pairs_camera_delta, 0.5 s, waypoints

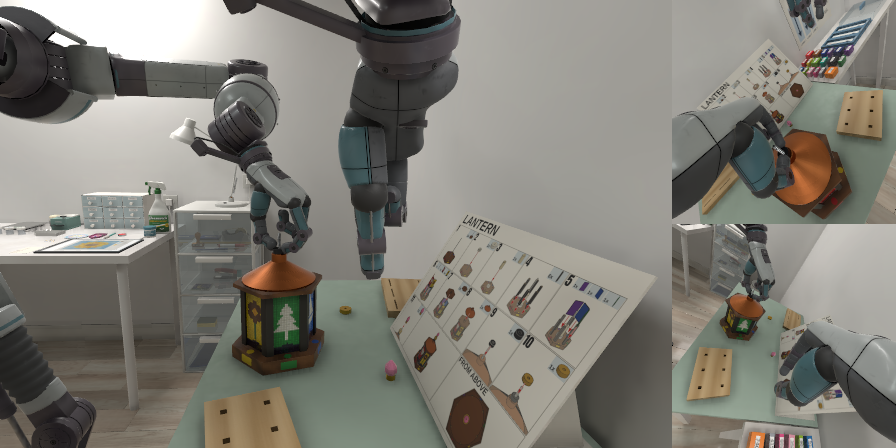R 36 26 339, -1 98 18, 19 -18 97, 3, tips 22 41 153, 24 75 155, 9 54 93. L -101 51 671, -3 98 17, -90 -10 42, 6, tips 24 -38 133, 27 -74 135, 9 -56 78. Base. Camera 371, 2 -98 -18

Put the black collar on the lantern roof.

R: position x=+1 y=+0 z=+0 grip=+1 thumb thumb_x=+0 thumb_y=-1 thumb_z=+0 index index_x=+0 index_y=+1 index_z=+0 middle middle_x=+0 middle_y=+0 middle_z=+0 | L: position x=+0 y=+2 z=+0 grip=+2 thumb thumb_x=+0 thumb_y=+2 thumb_z=-1 index index_x=+0 index_y=-1 index_z=+0 middle middle_x=+0 middle_y=+0 middle_z=+1 | base forward=+0 left=+0 turn_left=+0.0
